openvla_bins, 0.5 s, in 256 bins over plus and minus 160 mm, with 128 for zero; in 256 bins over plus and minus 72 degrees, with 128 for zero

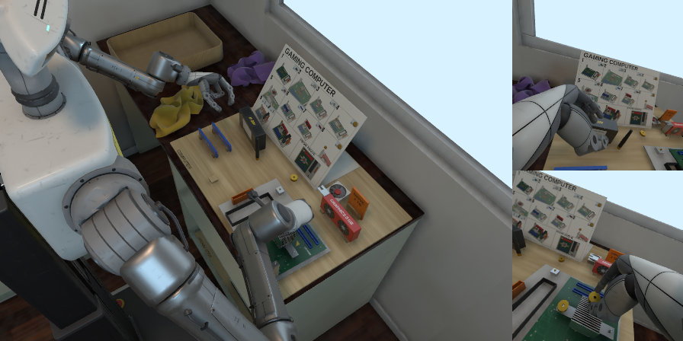R 90 139 1157, -14 40 91, 86 -40 31, 9, tips 16 33 134, 17 67 135, 7 49 68, -11 46 60. L -106 -221 1361, 52 84 16, -74 53 -41, 32, tips 15 -26 134, 26 -75 135, 7 -75 136, -11 -44 71. Base. Camera 1133, 0 -61 -79

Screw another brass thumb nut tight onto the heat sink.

142 185 126 128 128 129 0 128 128 128 128 128 128 128 128 128 128 128 128 128 128 128 128 128 128 79 128 128 128 128 128 128 128 128 128 128 128 128 128 128 128
